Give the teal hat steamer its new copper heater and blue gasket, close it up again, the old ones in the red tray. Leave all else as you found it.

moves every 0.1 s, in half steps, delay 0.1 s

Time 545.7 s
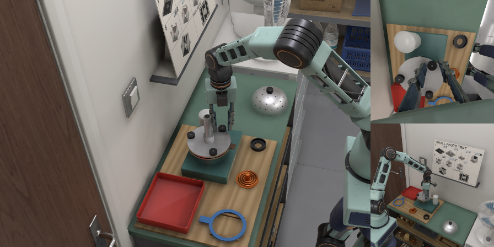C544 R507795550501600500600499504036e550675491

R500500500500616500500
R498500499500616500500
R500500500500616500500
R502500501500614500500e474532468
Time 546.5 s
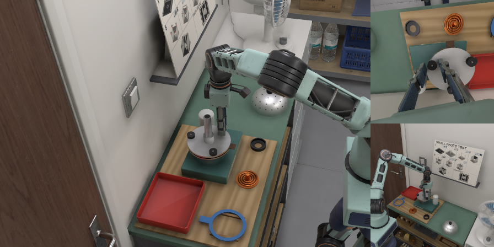C544 R507795550501600500474500403036e540686478

R500500500500564500464
R500500500500534500500
hold
hold
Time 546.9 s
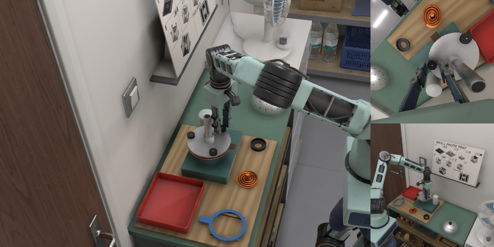C544 R507795550501600500430501429027e537690474

hold
hold
R500500500500492500500e497502500
R500500500500454500500e504492508
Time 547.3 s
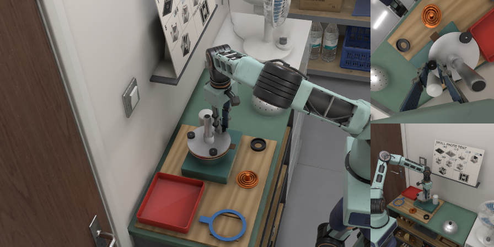C544 R507795550501600500430501429025e537690474

R500500500500410500500
R502500501500390500500
R502500501500388500500
R502500501500388500500
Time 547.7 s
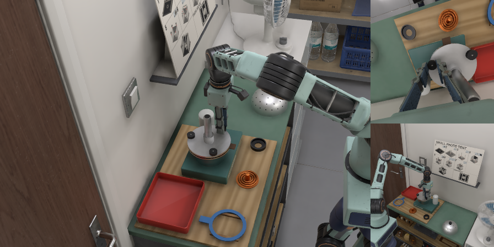C544 R507795550501600500478500402025e540686478

R502500501500388500500
R502500501500386500500e519478527
R502500501500388500500
R502500501500390500500
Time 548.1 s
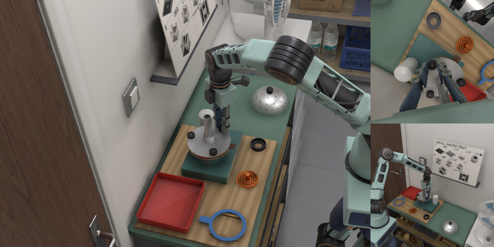C544 R507795550501600500560500420025e545680484

R502500501500388500500
R502500501500388500500
R500500503500388500500
R500500503500388500500
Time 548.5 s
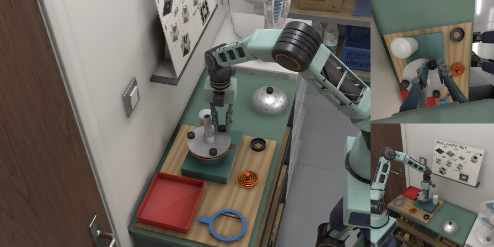C544 R507795550501600500600499492025e550675491

R500500503500388500500
R499500502500388500500
R499500502500386500500
R499500502500388500500
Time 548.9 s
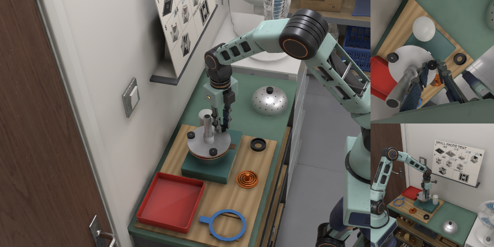C544 R507795550501600500572499569025e555672498

R499500502500390500500e514494521
R499500502500386500500
R499500502500386500500
R500500500500388500500
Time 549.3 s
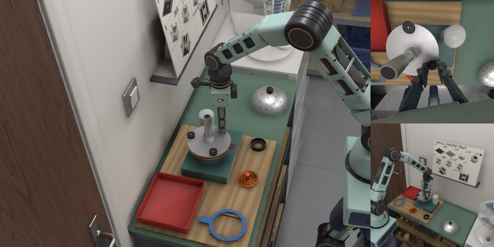C544 R507795550501600500495500600025e559670504

R500500500502388501500
R500500500500386500500
R500500500500388500500
R500500500500390500500
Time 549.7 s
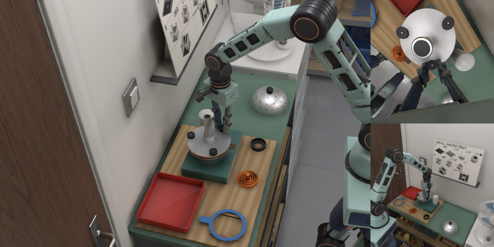C544 R507795550501600500421501561025e563669510

R500500500500388500500
R500500500500388500500
R500500500500388500500
R500500500500388500500e513502520
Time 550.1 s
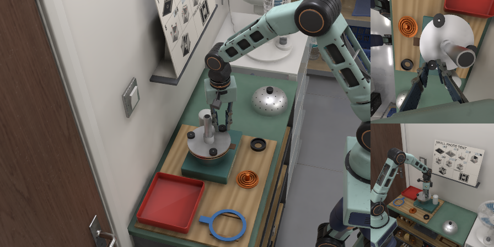C544 R507795550501600500402501481024e566669516

R500500500500394500500
R500500500500434500500
hold
hold
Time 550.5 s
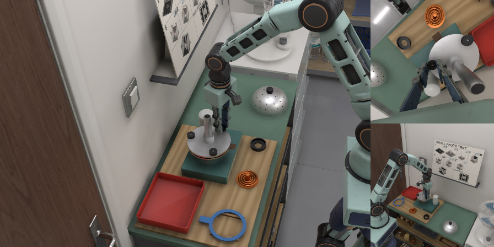C544 R507795549501600500437501422024e569670520

hold
R502500501500500500512
hold
R500500500
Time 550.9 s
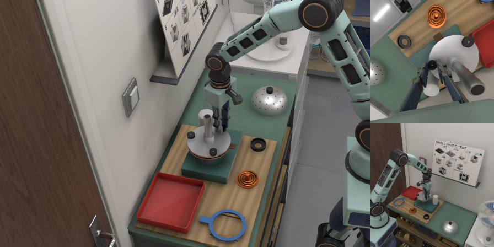C544 R507795550501600500438501421027e569670520

hold
R498500499500526500500
R500500500500574500500
R500500500500606500500
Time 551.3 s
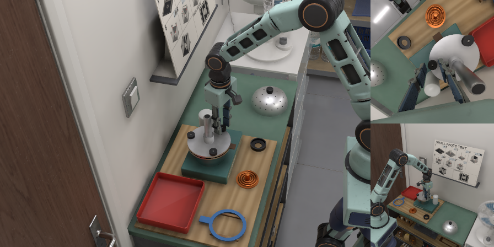C544 R507795550501600500432501426036e569670519

R500500500500616500500
R500500500500616500500
R500500500500616500500
R500500500500616500500
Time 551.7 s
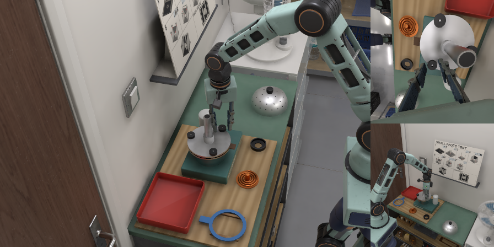C544 R507795550501600500400501501036e566669514

R500500500500616500500
R500500500500614500500
R500502500500616500500
R500502500500618500500
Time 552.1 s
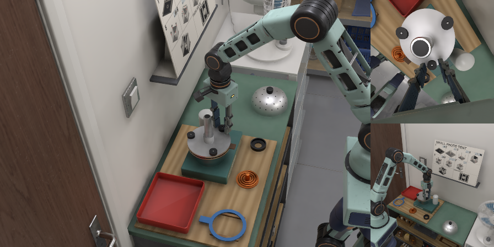C544 R507795550501600500437500577036e562669509

R500500500500614500500
R501500498500616500500
R501500498500616500500
R500500500500616500500e476508466
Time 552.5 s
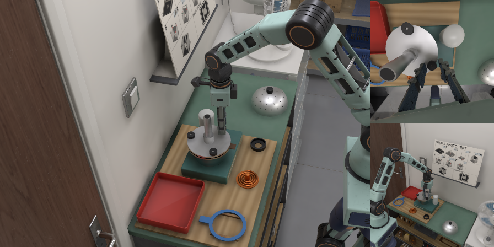C544 R507795550501600500520500598036e559670503

R500500500500616500500
R498500499500616500500
R500502500500614500500
R499500502500614500500
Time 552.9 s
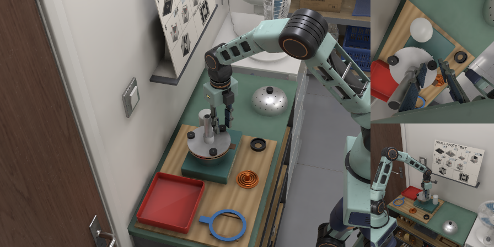C544 R507795550501600500589499546036e554672496

R500500500500616500500
R500500500500616500500
R500500500500616500500e474522465
R500500500500616500500
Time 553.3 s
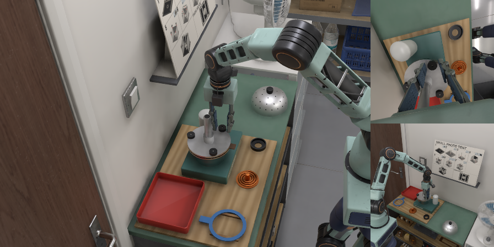C544 R507795550501600500592499462036e549675490

R500500500500616500500
R500500500500616500500
R500500500500616500500
R500502500500616500500e474534468
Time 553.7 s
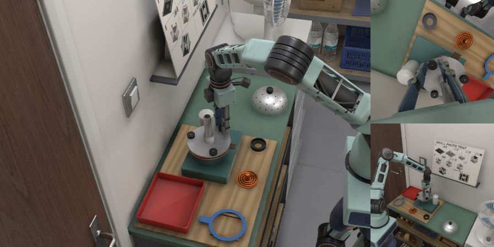C544 R507794550501600500529500404036e544681483

R500502500500616500500
R500500500500604500500
R500500500500580500500
R502500501500550500464
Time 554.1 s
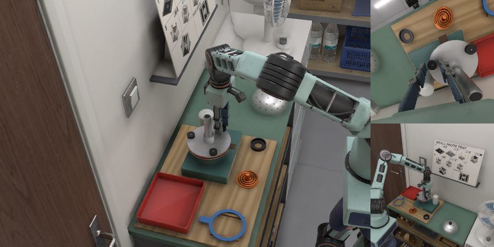C544 R507794550501600500448501415036e539687477

R500500500500520500500
hold
R500500500500500500500
hold
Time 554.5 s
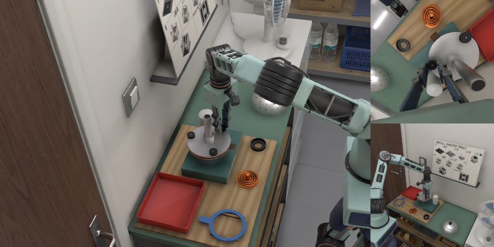C544 R507794550501600500429501429026e538689475

hold
R500500500500474500500
R500500500500430500500e511482516
R500498500500398500500
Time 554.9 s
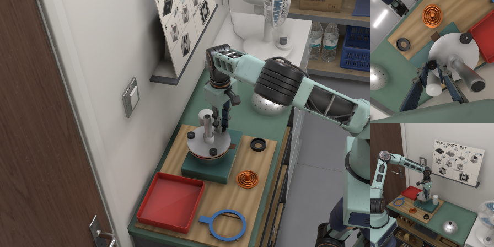C544 R507794550501600500435501424025e538688476

R502498501500388500500
R502496501500388500500
R502496501500388500500
R502494501500388500500
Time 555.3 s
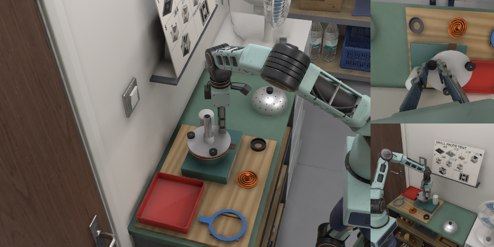C544 R507794550501600500510500400025e543682482

R502494501500388500500e522478524
R502494501502388501500
R502492501502388501500
R502492501500388500500
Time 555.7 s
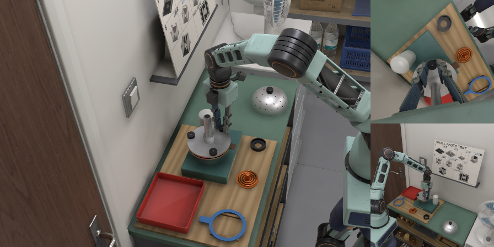C544 R507794550501600500581499442025e548677488

R500492503500388500500
R500492503500388500500
R500492503500386500500
R500492503500390500500
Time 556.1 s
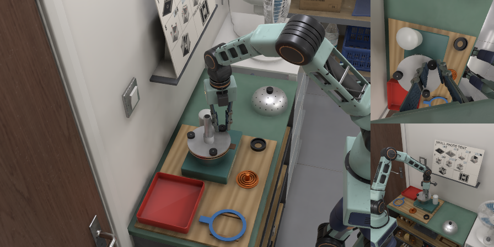C544 R507794549501600500597499524025e553673495

R500492503500388500500
R499492502500388500500
R499494502500388500500e519490522
R499494502500390500500
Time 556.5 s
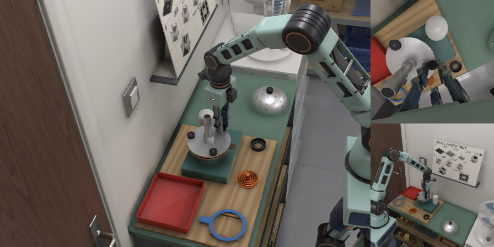C544 R507794549501600500546499589025e557671501

R499494502500388500500
R499494502499386502500
R499494502499388502500
R500494500500388500500
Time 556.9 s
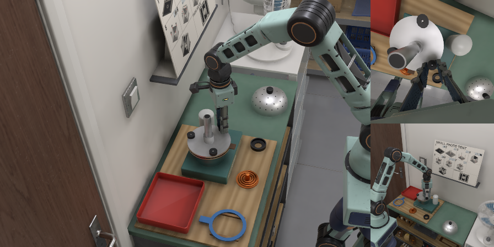C544 R507794550501600500463500593025e561669507

R500494500500388500500
R500494500500388500500e515498519
R500494500500386500500
R500494500500388500500
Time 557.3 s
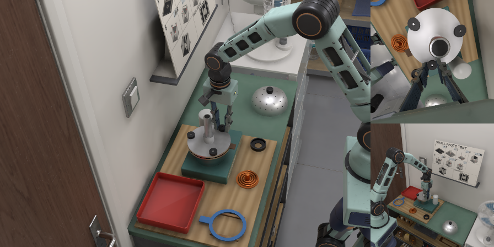C544 R507794550501600500406501534025e565669512

R500494500500388500500
R500494500498388499500
R500494500498388499500
R500494500500412500500
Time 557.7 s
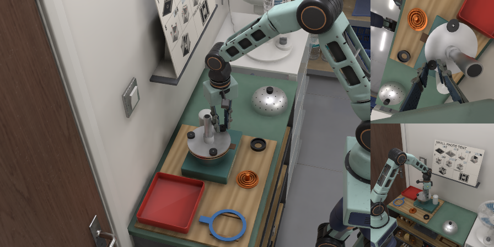C544 R507794550501600500413501451025e568669518

R500494500500458500500
hold
R501502498
hold
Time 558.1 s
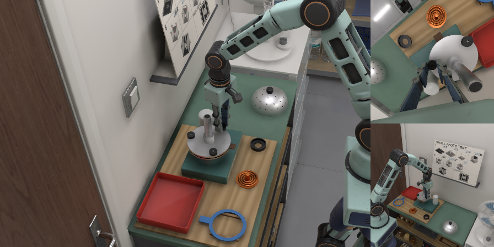C544 R507793550501600500439501421025e570669521

R501492498500504500500
R501476496500510500500
R506470482500532500500
R516476459500562500500
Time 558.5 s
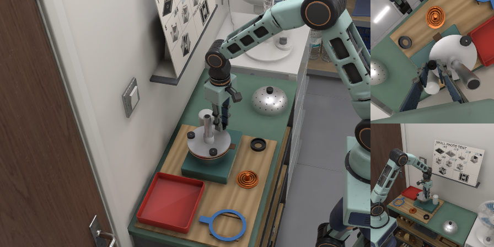C544 R507791549501600500436500423025e571668519

R521488440500588500500
R524500430500600500500
R523510427500604500500
R523518427498606499500
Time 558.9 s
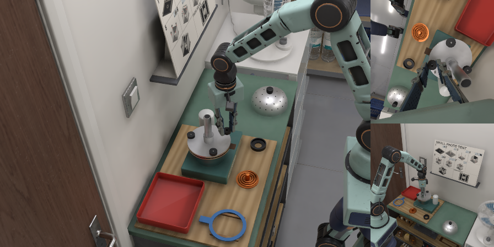C544 R511788538500600501403500474025e574663509

R520524427498608499500e495492454
R518530431498606499500e490496454
R514538433500606500500
R512544436500608500500
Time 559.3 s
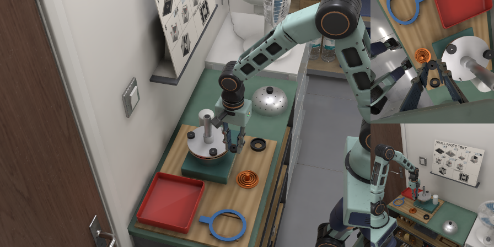C544 R516793522501600500414500551025e573661499

R507550442499606502500
R505558448499608502500
R499564456500606500500
R492570464500608500500
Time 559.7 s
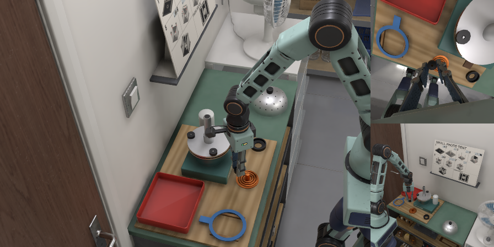C544 R517804509500600501478500598025e567663491

R488568476499600502500
R487558487499586502500
R489546494499560502500
R494534495499528502500
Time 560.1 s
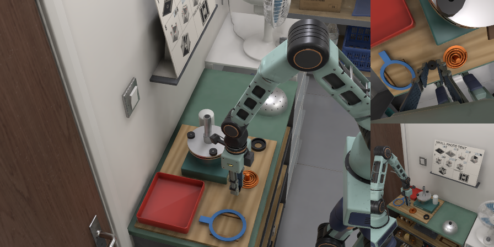C544 R515819503501600501551499586025e554672484

R498522499
R502510501500500500500
R500502500500498500511
hold
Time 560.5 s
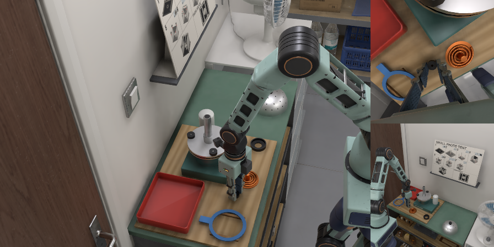C544 R515824503500600500561500579025e550675485

hold
R500500500500500500500
hold
hold
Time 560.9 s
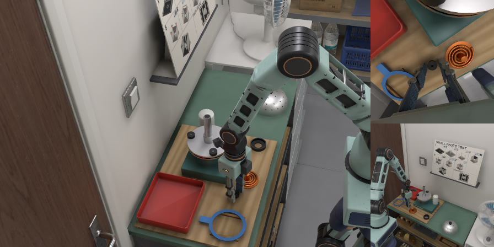C544 R515824503501600500561500579036e550675485

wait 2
R500480500500510500500
R500458500500526500500
R500444500500558500500
R498438503500590500500e535478448
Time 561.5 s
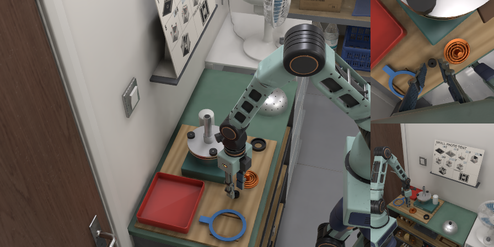C544 R515818503500600500572500570036e553673483

R495436506500606500500
R494436508500610500500
R490438513500612497500
R488440516500610497500
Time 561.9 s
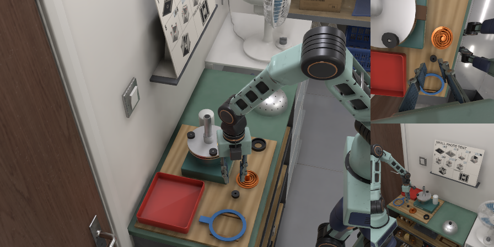C544 R514804504500600500600500497036e561668473

R483442522501610498500
R478444529500610500500
R473452535500612500500
R470460542501612498500
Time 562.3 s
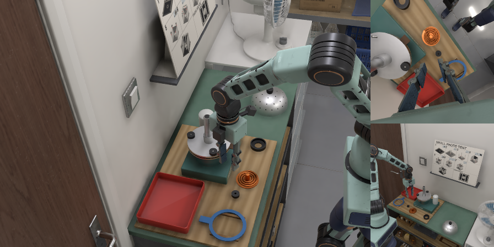C544 R509791510500600500565500424036e564667466

R466472547501612498500e456540471
R462486549500608500500e446548479
R465502546500600500500
R471514541500588500500
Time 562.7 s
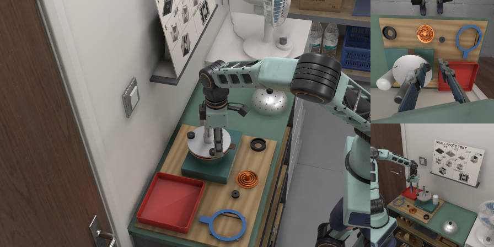C544 R502786520501600500487500401036e555675461

R482520527500566500500
R491518511502542501500
R498510503502520501500
hold
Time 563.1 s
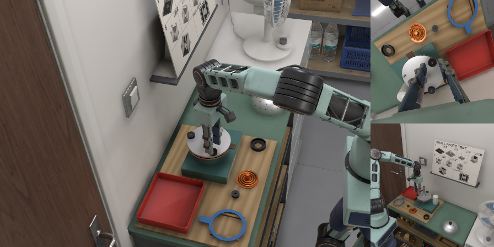C544 R499790524501600500446501416036e547683460

hold
R502500501500500500500
R500502500
R500514500
R500526500
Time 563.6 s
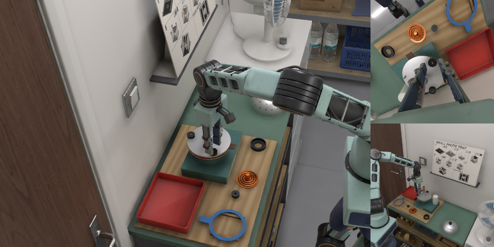C544 R499790525501600500445500416036e546684460

R500526500
R500520500
R500510500
hold
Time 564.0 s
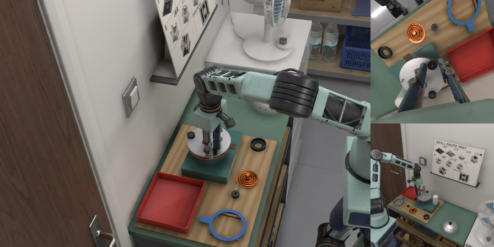C544 R499795524501600500445501416036e544686460

hold
R500500500500500500464
hold
hold
hold
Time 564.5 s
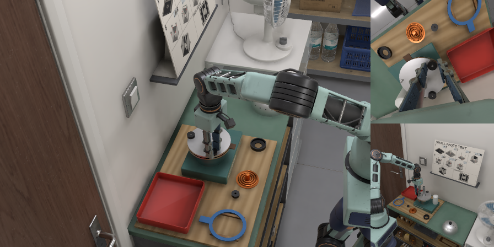C544 R499795524501600500445500416026e544686461

hold
hold
hold
hold
R500500500500452500500
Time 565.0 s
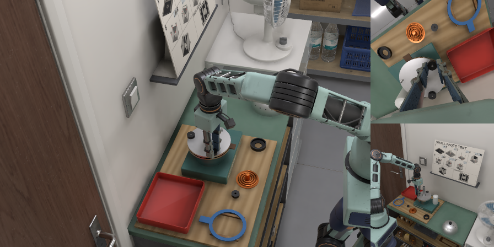C544 R499795524501600500445501416025e544686460

R500500500500404500500
R500500500500386500500e515472529
R500500500502386501500
R500500500502386501500
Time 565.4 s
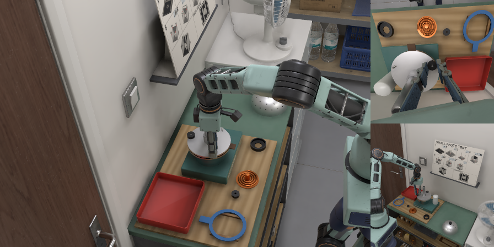C544 R499795524501600500500500400025e546682465

R502500501500384500500
R502500501500384500500
R502500501500386500500
R502500501500386500500
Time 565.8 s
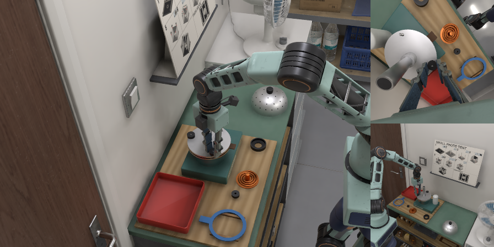C544 R499795524501600501577500436025e550676473

R500500500500384500500
R500500500500386500500
R502500501498386499500e512490530
R502500501498386499500
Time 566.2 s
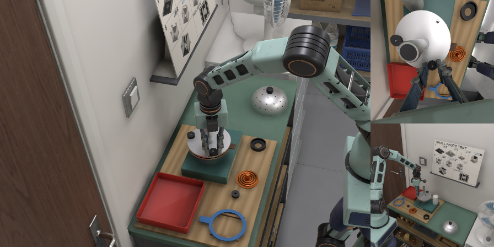C544 R499795524501600501598499517025e554672481

R500500500500386500500
R500500500500386500500
R500500500501386498500
R500500500501384498500
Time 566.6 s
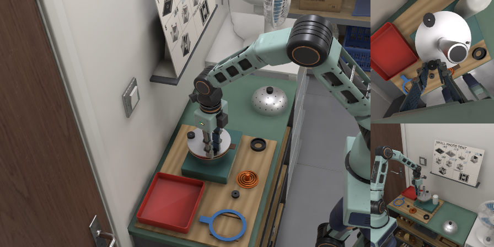C544 R499795524501600500551499586025e557670488

R500500500500386500500
R500500500500386500500
R500500500500386500500
R500500500500384500500
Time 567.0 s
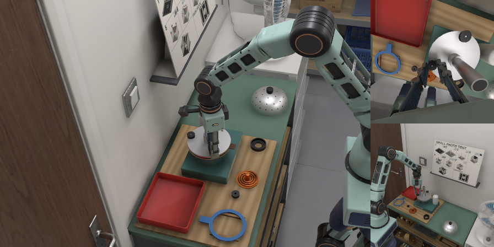C544 R499795524501600500467500594025e559669495

R500500500500386500500
R500500500500386500500e509498522
R500500500500384500500
R500500500500384500500
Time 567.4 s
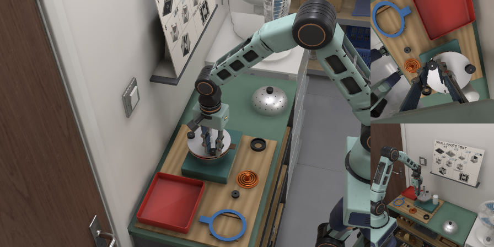C544 R498795524501600500406500535025e561668501

R500500500500388500500
R500500500501386498500
R500500500501386498500
R500500500501386498500
